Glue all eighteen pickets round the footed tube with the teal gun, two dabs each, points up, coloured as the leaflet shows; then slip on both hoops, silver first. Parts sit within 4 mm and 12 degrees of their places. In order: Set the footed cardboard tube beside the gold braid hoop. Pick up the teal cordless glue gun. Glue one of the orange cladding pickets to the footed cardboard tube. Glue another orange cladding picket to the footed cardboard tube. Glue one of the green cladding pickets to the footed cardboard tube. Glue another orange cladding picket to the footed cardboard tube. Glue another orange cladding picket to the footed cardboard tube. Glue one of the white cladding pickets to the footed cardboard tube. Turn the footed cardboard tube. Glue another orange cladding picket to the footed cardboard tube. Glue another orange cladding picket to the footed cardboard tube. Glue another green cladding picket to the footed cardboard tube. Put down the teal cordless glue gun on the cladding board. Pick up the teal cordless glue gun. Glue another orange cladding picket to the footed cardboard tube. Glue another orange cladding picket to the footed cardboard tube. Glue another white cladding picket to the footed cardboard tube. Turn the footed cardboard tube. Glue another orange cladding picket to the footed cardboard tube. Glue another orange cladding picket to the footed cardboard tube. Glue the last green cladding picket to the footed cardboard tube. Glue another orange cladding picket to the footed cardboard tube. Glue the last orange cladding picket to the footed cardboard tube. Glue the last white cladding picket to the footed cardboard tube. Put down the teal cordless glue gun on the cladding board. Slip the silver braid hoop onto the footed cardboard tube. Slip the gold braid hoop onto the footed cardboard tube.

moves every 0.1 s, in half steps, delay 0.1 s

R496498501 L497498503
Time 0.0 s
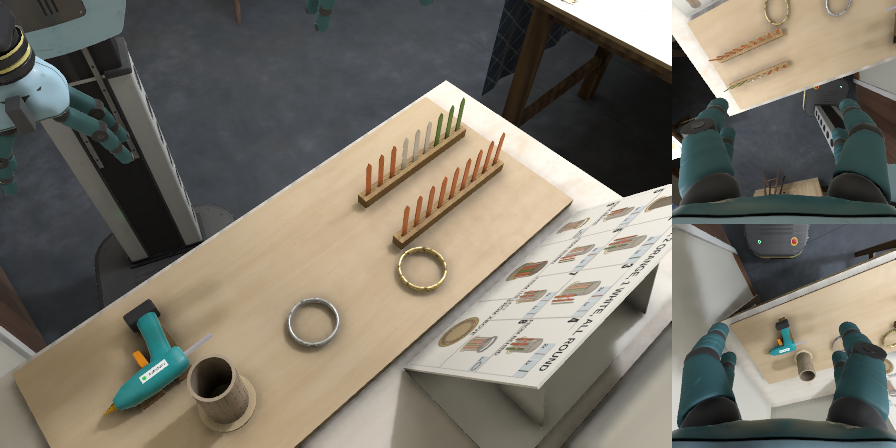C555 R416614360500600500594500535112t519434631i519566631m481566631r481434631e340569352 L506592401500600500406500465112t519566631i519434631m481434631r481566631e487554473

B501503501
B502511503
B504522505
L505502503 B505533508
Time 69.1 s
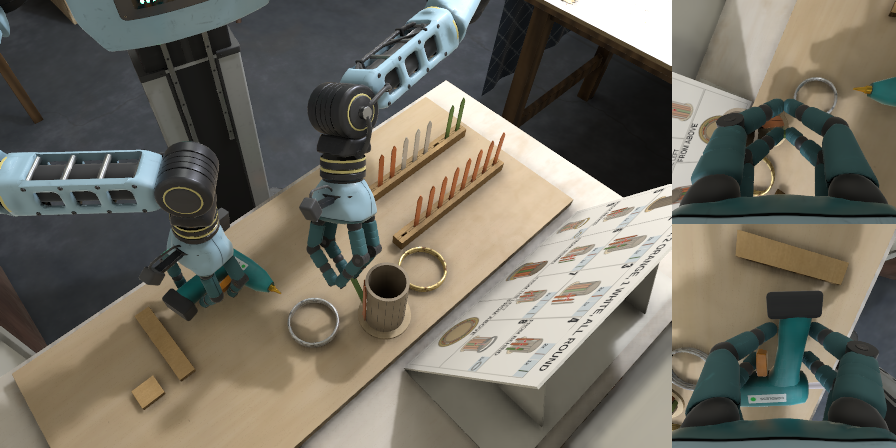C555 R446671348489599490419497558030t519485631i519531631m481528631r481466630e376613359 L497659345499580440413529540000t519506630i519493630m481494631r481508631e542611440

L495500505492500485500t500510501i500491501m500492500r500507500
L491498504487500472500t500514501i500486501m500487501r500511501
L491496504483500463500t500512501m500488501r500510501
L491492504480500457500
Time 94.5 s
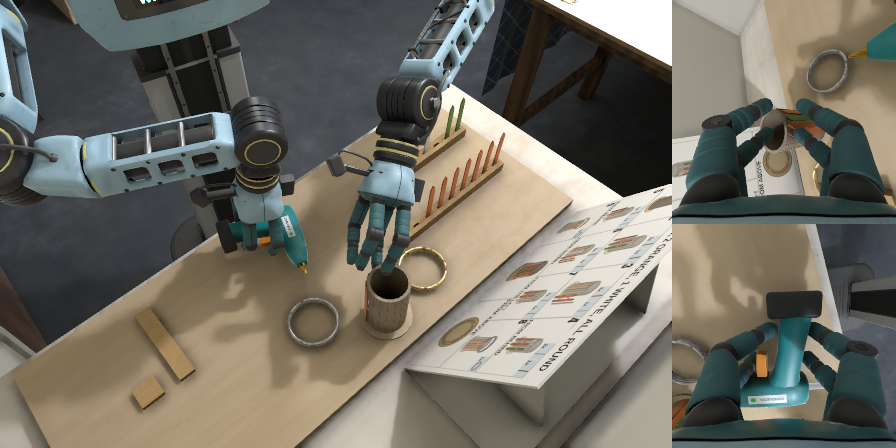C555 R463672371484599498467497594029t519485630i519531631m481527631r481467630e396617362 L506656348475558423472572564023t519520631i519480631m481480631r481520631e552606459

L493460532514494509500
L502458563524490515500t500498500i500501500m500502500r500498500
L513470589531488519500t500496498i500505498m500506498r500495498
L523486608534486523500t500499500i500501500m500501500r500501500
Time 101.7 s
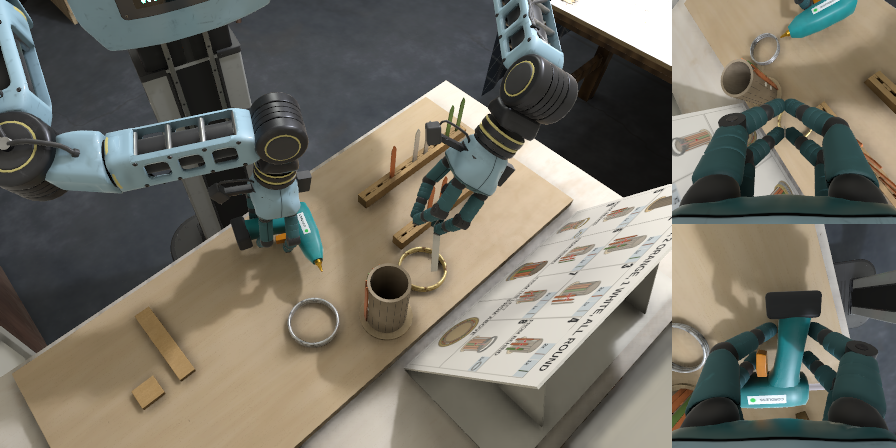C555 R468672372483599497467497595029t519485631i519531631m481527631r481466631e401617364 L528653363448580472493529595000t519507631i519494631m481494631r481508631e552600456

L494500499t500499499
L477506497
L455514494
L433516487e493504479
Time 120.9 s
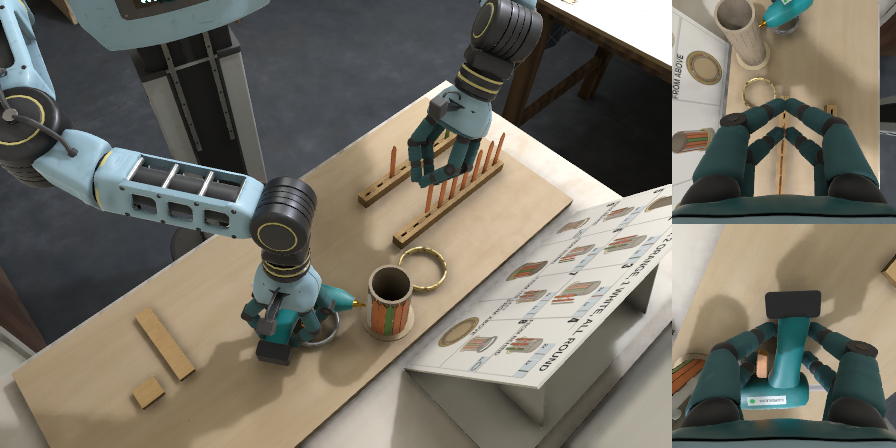C555 R477674333493598484403497524029t519485631i519530631m481527631r481467631e408608363 L528649381465585460427503568000t519507631i519495631m481494631r481508631e555585477

R485498497i499493499m499493499r500505499 L437490465495458487500e497472460
R464498494i499493499m499493499 L431502460495458489500
R434498489i499493499m499494499r500505499 L429508459495456489500
R410492482i499493499m499494499 L429510459495456489500t500499499i500504498
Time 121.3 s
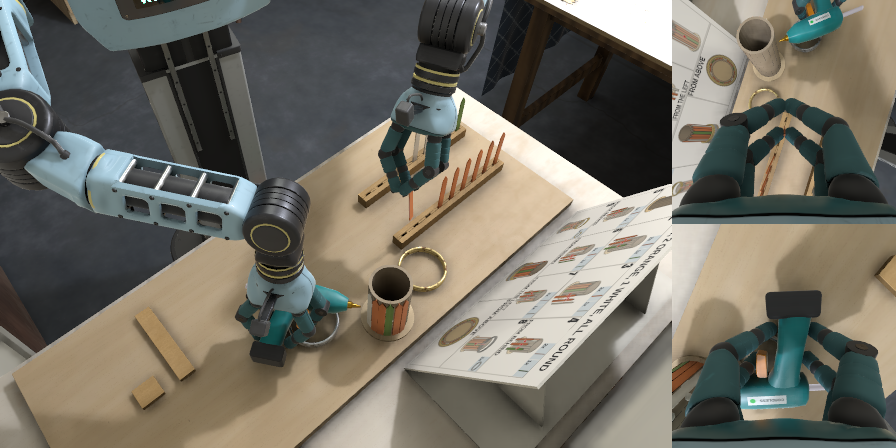C555 R473674332493598483403497524029t519485631i519531631m481527631r481467631e403608361 L518648374484586451412510547000t519507631i519495631m481494631r481508631e555580469

R396490477i499493499m499494499 L427510457495456489500
R389488474i499494499 L428510457495456487500
R398488476i499494499r500504500 L430510457495456487500
R412490481 L432512456495456487500e447494377
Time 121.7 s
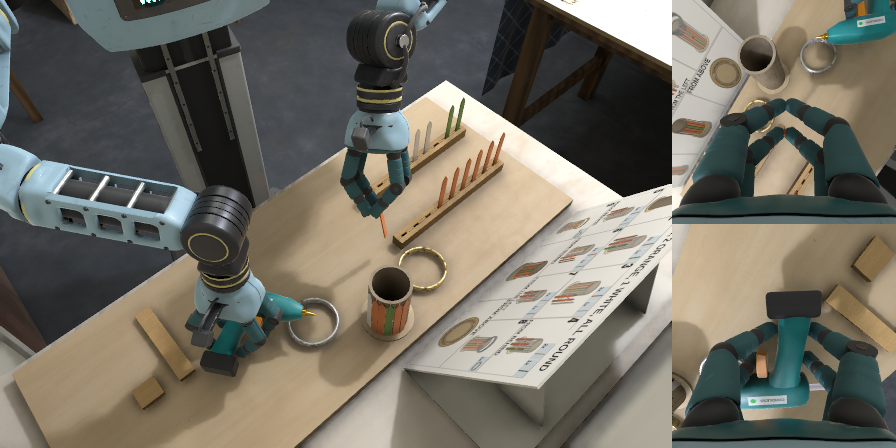C555 R455672327494598483403498524029t519486630i519531631m481527631r481467631e385607357 L506650366503585447404518523000t519508631i519495631m481494631r481508631e550577451

R438492488 L434512456495456487500e434500376
R464496494 L434512454495456487500
L436512455495458487500e426530394
L439510457495460489500e427546408
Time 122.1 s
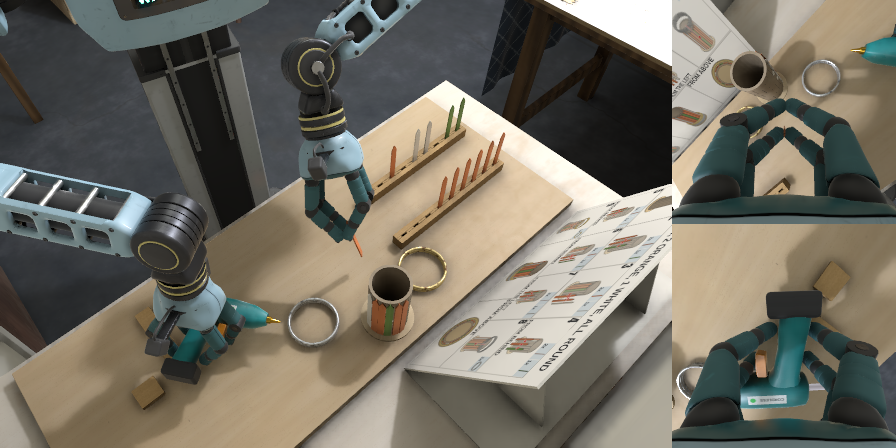C555 R447672325494598483403498524029t519486630i519531631m481527631r481466631e378606357 L496652358524582448403526497000t519508631i519495631m481494631r481508631e538578431

L452508468496468491500e439550430
R501496504500502500500 L472504484497480495500e459530458
hold
hold
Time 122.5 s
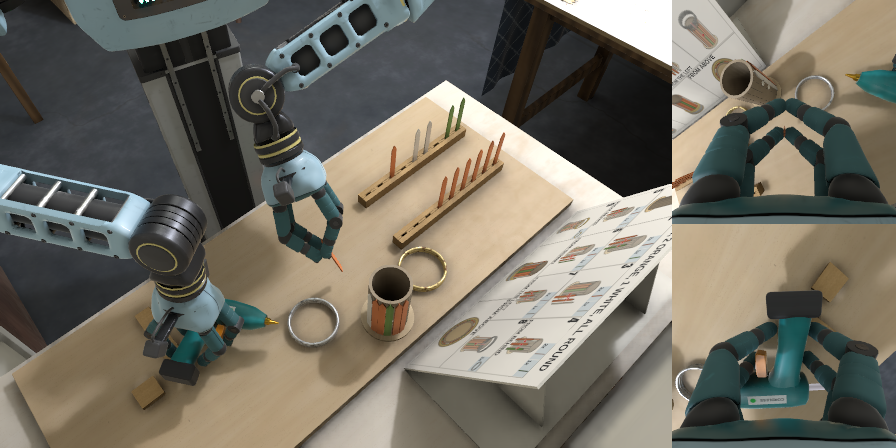C555 R447672325493598484403498524029t519486630i519531631m481527631r481466631e378606357 L490653353534580451406529483000t519508631i519495631m481494631r481508631e531584422

hold
hold
hold
hold
hold
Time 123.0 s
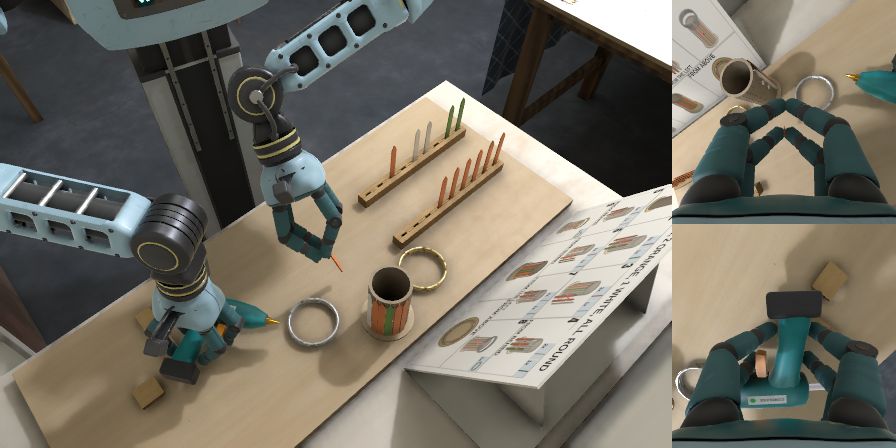C555 R447672325493598484403498524029t519486630i519531631m481527631r481466631e378606357 L490653353534580451406529483000t519508631i519495631m481494631r481508631e530584422

R500496502
R503496503 L503498503
hold
hold
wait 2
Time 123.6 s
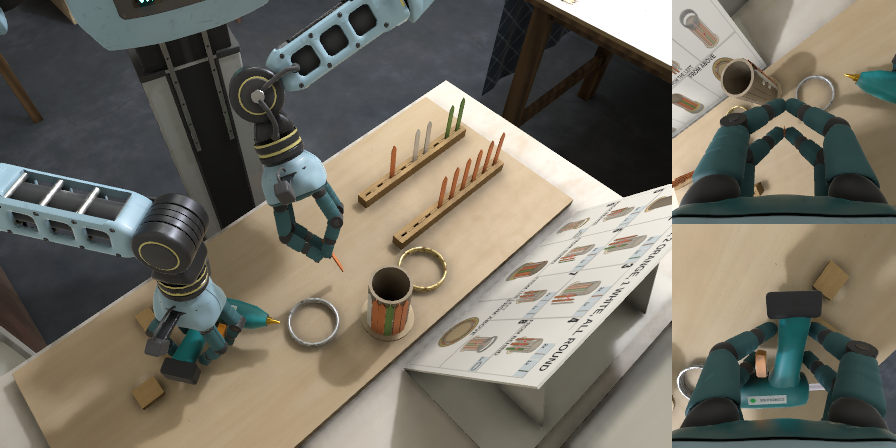C555 R447672326493598484403498524029t519486630i519531631m481527631r481466631e378606357 L490653353534580451406529483000t519508631i519495631m481494631r481508631e531584422

R499498502 L512504483
L526510463
L535514440
L535516430498502500500
L530514434e482514486
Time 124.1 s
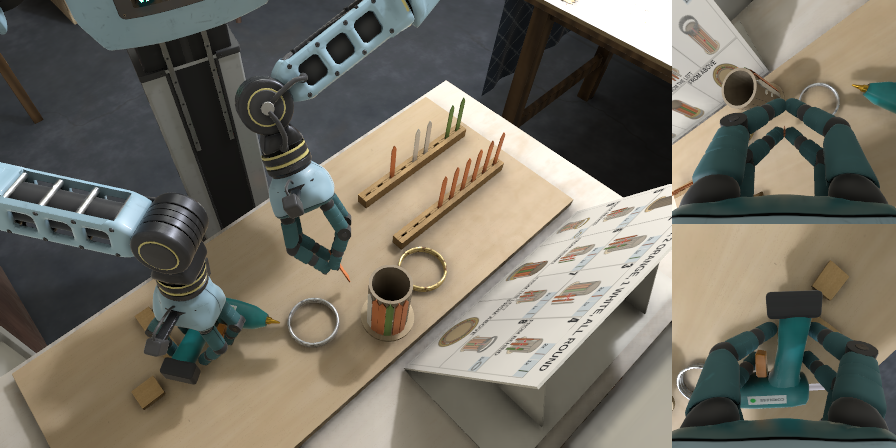C555 R447672326493598484403498524029t519486630i519531631m481527631r481466631e378606357 L494655348534580451406530482000t519508631i519495631m481494631r481508631e530585421

L524514445
L521510464
Rt499504499m500493498r500506499 L513508478
L510506489
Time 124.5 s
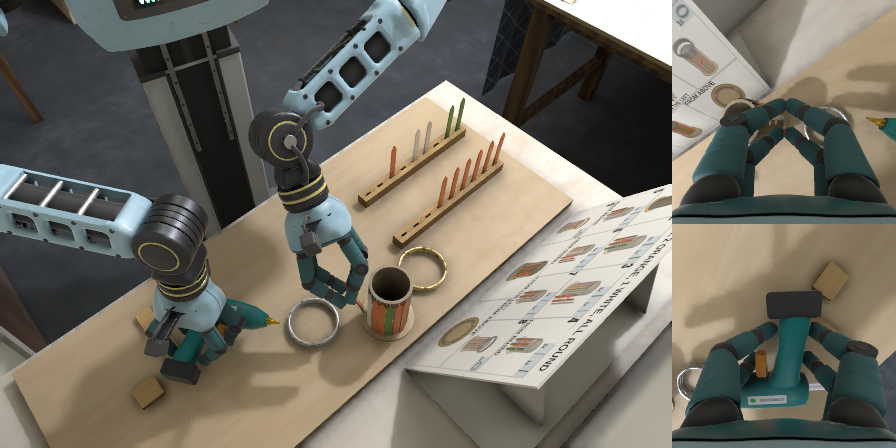C555 R447672325493598484403498524029t519486630i519531631m481527631r481466631e378606357 L498657337534580451406529483000t519508631i519495631m481494631r481508631e527588419

L507506494
L503504497
L502504500500500498500
L496500501502500491500t500501499i500499499m500501498r500499498
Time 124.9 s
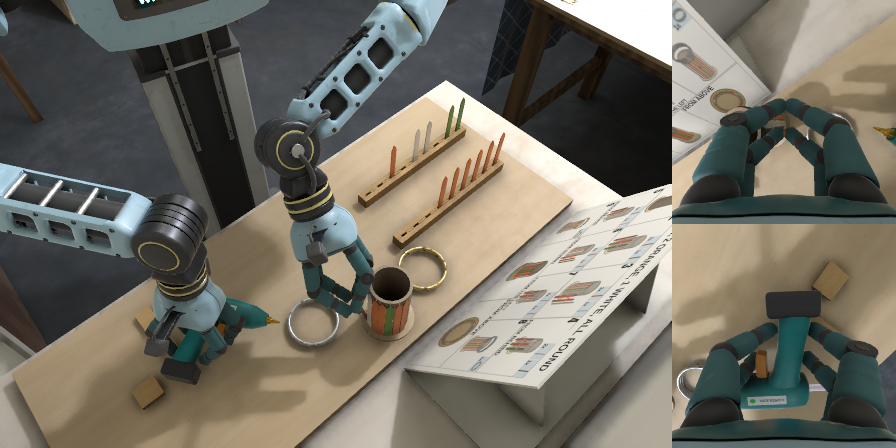C555 R447672326493598484403498524030t519485631i519531631m481527631r481467631e378606357 L500659335534580450406529483000t519508631i519495631m481494631r481508631e527589419

L492498502504498483500t500508500i500491500m500492499r500506499
L490496500506500472500t500511500i500486500m500487500r500511500
L490494500507500461500i500487501m500488501r500512501
L492494502508500455500r500508501e435494466
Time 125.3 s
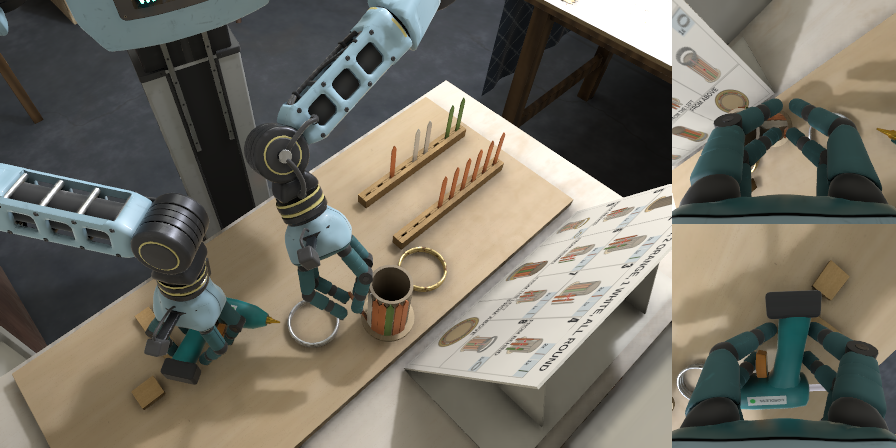C555 R447672326493598484403497524030t519485631i519531631m481527631r481467631e378606357 L499659335543577453410540484015t519517631i519486631m481485631r481515631e521589415

L492492502508500453500
L495492503507500451500r500501500
L499490504508500455500m500499500
L510490506505500468500
